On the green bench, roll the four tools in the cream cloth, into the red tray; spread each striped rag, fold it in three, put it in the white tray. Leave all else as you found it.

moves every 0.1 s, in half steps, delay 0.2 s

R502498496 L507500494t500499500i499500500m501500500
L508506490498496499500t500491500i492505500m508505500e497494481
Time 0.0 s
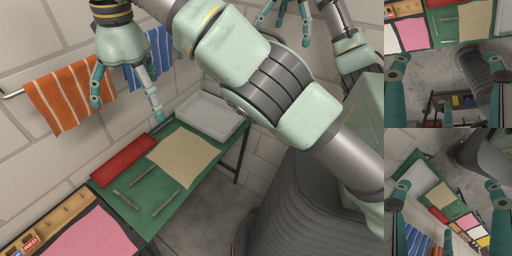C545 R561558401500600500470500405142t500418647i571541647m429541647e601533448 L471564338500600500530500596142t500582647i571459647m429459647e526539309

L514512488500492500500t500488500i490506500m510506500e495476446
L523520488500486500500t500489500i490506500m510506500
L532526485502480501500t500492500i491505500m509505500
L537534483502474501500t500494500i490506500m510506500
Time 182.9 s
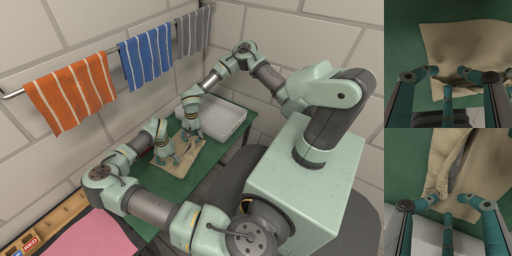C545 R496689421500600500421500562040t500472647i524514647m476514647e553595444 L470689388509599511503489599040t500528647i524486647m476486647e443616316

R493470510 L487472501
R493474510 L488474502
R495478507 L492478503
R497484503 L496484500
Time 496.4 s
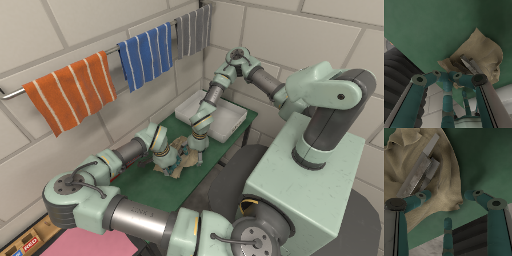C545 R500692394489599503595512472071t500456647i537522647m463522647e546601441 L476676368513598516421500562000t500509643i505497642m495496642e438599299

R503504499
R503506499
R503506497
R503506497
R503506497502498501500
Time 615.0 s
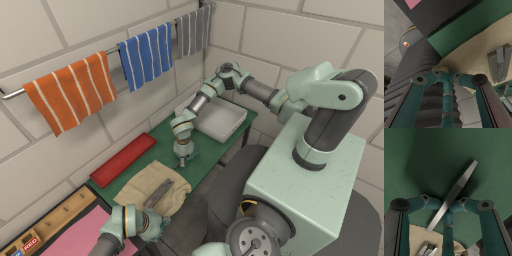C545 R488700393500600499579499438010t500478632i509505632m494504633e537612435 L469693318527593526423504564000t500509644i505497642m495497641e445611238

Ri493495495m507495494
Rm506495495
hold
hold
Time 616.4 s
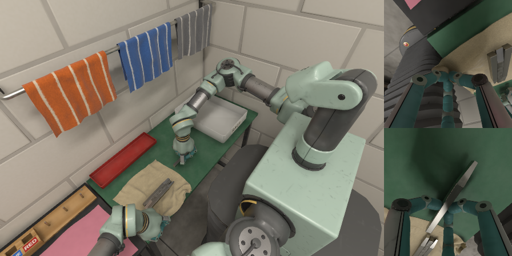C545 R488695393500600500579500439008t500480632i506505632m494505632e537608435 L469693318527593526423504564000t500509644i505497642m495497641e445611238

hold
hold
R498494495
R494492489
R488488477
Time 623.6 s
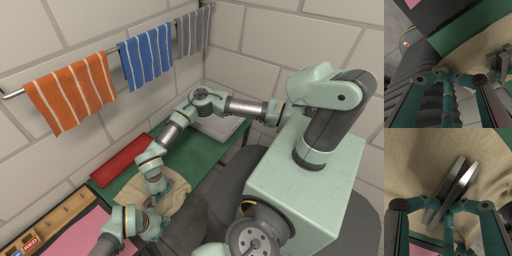C545 R463697348500600499580500439018t500474632i510507632m489507632e509615397 L469693318527593526423504564000t500509644i505497642m495497641e445611238

Rt500504500
Rt500506500
Rt500504500
R504496502t500498499i504501500m496502500
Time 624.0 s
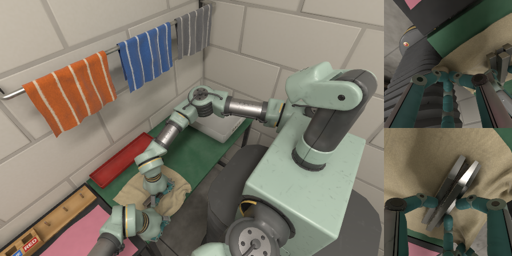C545 R463697348500600499580500439033t500475633i520513632m480512632e509615397 L469693318527593526423504564000t500509644i505497642m495497641e445611238

R504492502
R504484502t500497500
R503476499
R503470499503500499500t500498500i503502500m498501500
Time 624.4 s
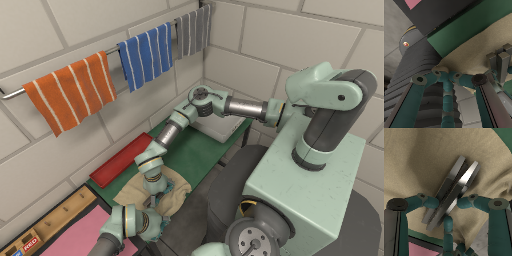C545 R463695348500600499580500439039t500472632i524513632m476514632e509614398 L469693318527593526423504564000t500509644i505497642m495497641e445611238

R506466500t500498500m498501500
R509466504
R517468505
R524470510
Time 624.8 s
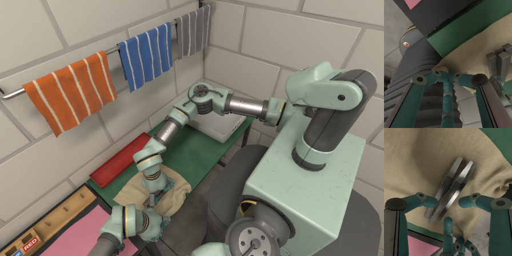C545 R463691348500600501580500440043t500470632i526515632m475515632e509610398 L469693318527593526423504564000t500509644i505497642m495497641e445611238

R532472511
R534476512
R532482511
R526488511
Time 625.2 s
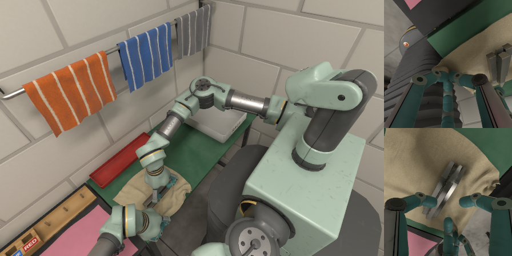C545 R467686350500600500580500440044t500470632i526515632m474515632e511607402 L469693318527593526423504564000t500509644i505497642m495497641e445611238

R517492507
hold
hold
hold
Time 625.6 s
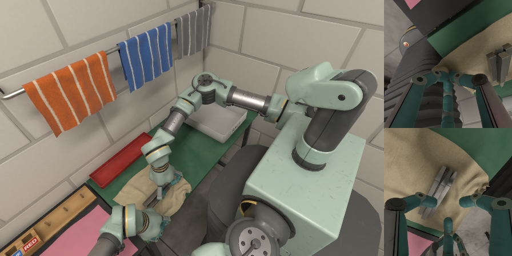C545 R470685351500600501580500439044t500470632i526515632m474515632e512605404 L469693318527593526423504564000t500509644i505497642m495497641e445611238

R511498500500492500500
R520496504500486500500
R534496508499476502500
R541494511499470502500
R547494511498464499500
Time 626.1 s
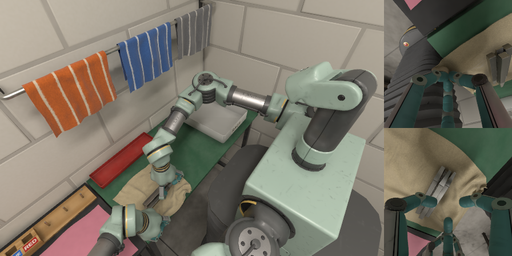C545 R473685352500600500584500445044t500470632i526515632m474515632e513605406 L469693318527593526423504564000t500509644i505497642m495497641e445611238

R545492510498464499500
R540494508500470500500
R532494507500476500500
R520496504
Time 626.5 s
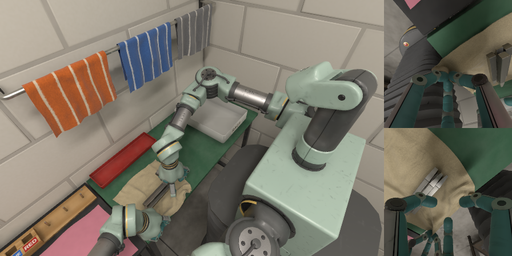C545 R480684353500600500593500463044t500470632i526515632m474515632e516603410 L469693318527593526423504564000t500509644i505497642m495497641e445611238

hold
hold
hold
Rt500498502i501501502m498501502
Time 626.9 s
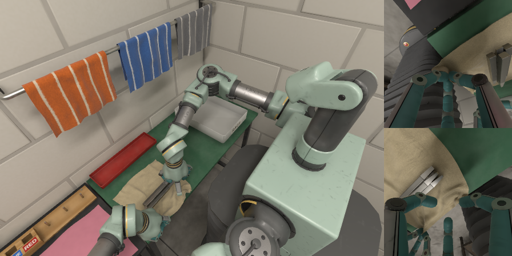C545 R482684354500600500595500469044t500470632i526515632m474515632e516602411 L469693318527593526423504564000t500509644i505497642m495497641e445611238

Rt500487510i511506510m488506510
Rt500468516i527516516m472516516
Rt500456512i537521512m463521512
Rt500464505i533519505m467519505
Rt500477499i521512499m479512499
Rt500490498
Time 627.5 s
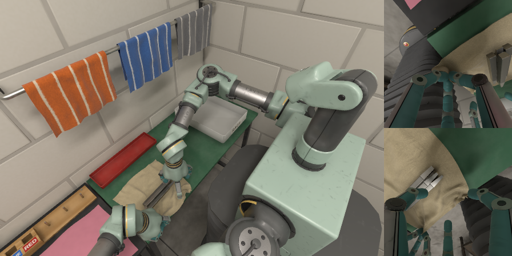C545 R482684354500600500595500469114t500434649i556532648m444532648e516602411 L469693318527593526423504564000t500509644i505497642m495497641e445611238

Ri504502499
hold
R504498500500498500500t500510500i493496500m507496500
R506498500t500513500i490494500m510494500
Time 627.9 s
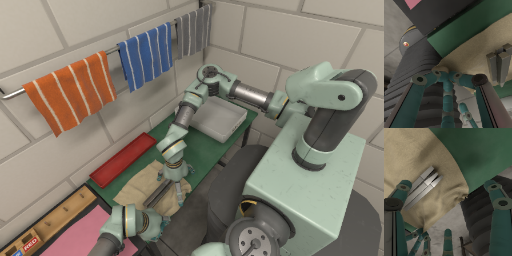C545 R482684354500600500595500469142t500419647i570541647m429541647e516602411 L469693318527593526423504564000t500509644i505497642m495497641e445611238

R506498500500494500500t500512500i490494500m509495500
R508498501499492502500t500508499i491495499m509495499
R510498502499490502500t500505500i491495500m509495500
R512498503500490500500t500505500i490495500m509495500
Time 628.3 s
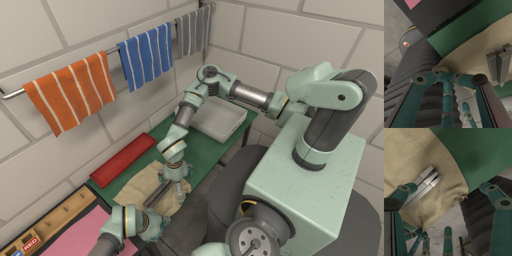C545 R483684354500600500596500471123t500432647i560535647m439535647e516602411 L469693318527593526423504564000t500509644i505497642m495497641e445611238

R512498503500488500500t500505500i490494500m510494500
R511500500500488500500t500506500i490494500m510494500
R511500500500486500500t500507500i490494500m509494500
R513500501500488500500t500508500i490494500m510494500
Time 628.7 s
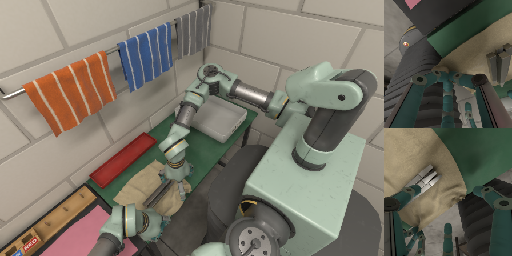C545 R484684354500600499597500477101t500438647i549528647m450529647e517601412 L469693318527593526423504564000t500509644i505497642m495497641e445611238

R512500503500488500500t500508500i490494500m510494500
R512502503502488501500t500508500i490494500m510494500
R513502501502488501500t500508500i495497500m510495500
R513502501500488500500t500511500i495497500m505498500
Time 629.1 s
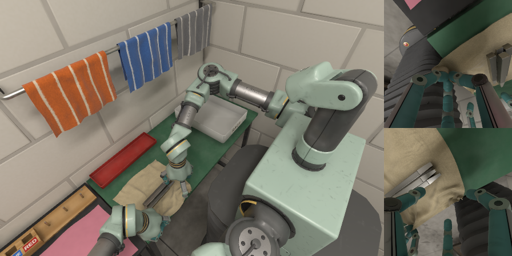C545 R486685354500600499599500484078t500447647i538522647m462522647e517601413 L469693318527593526423504564000t500509644i505497642m495497641e445611238

R513502499500488500500t500512500i496498500m504498500
R513502501500488500500t500508500i499499500
R513502501500486500500t500507498i488493496m512493496
R511502500500486500500t500503500i499499500m501499500
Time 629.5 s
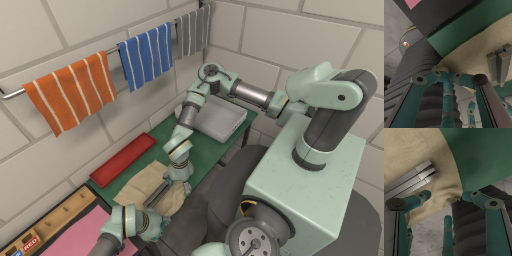C545 R487685354500600500600500492060t500460647i532518647m468518647e517601413 L469693318527593526423504564000t500509644i505497642m495497641e445611238

R513504501499488502500t500508498i491495497m508495497
R513504499498490504500t500501501i504503502m495503502
R513506501500490506500m496502501
R513508501500490506500
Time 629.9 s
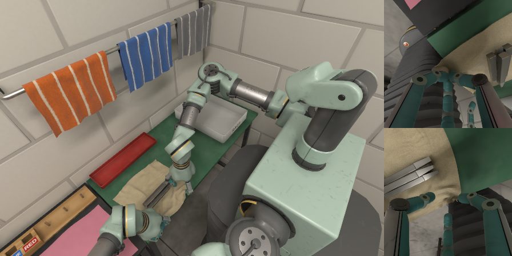C545 R489687354499600500600501500044t500467645i525514645m475514645e518601413 L469693318527593526423504564000t500509644i505497642m495497641e445611238

R513510499500490506500i503501500
R513512499499490508500
R513512499499490508500
R513512501500490506500
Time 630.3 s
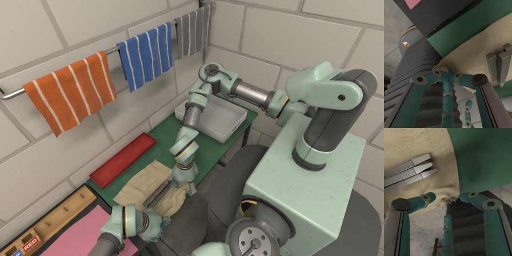C545 R490688354496600499600504505053t500465647i530517647m470517647e518602414 L469693318527593526423504564000t500509644i505497642m495497641e445611238

R511510500498492506500
R509508499498494504500
R506504500
hold
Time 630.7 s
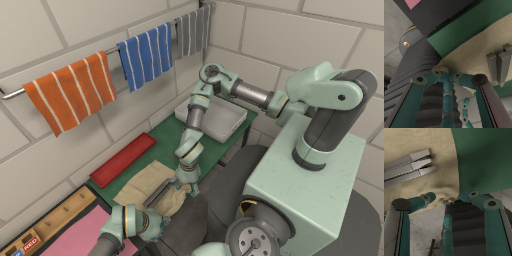C545 R492690354492600498599508511054t500465647i530517646m470517647e519604416 L469693318527593526423504564000t500509644i505497642m495497641e445611238

hold
hold
R504502500
R506506500
R506510500
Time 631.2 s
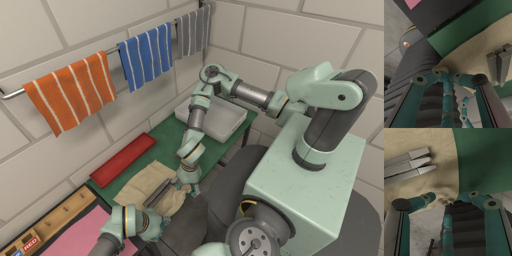C545 R492691354492600498599509512054t500465647i530517646m470517647e519604416 L469693318527593526423504564000t500509644i505497642m495497641e445611238

R506510500
R506510502
R506510502
R506508502502500501500
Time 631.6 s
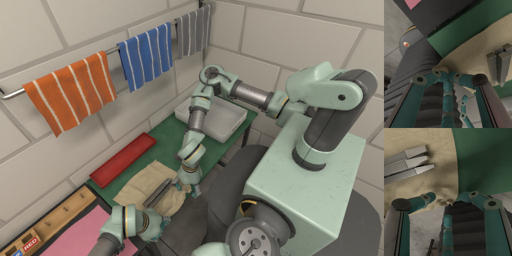C545 R493693354492600498599509512054t500465647i530517646m470517647e519606416 L469693318527593526423504564000t500509644i505497642m495497641e445611238

hold
hold
hold
hold
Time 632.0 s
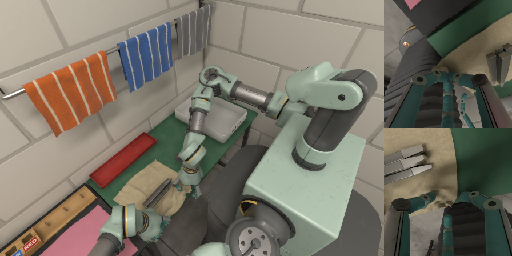C545 R493695355491600499599509512054t500465647i530517646m470517647e519606416 L469693318527593526423504564000t500509644i505497642m495497641e445611238

R503498499
R503500499
R503502499
hold
R502502501
R502502501
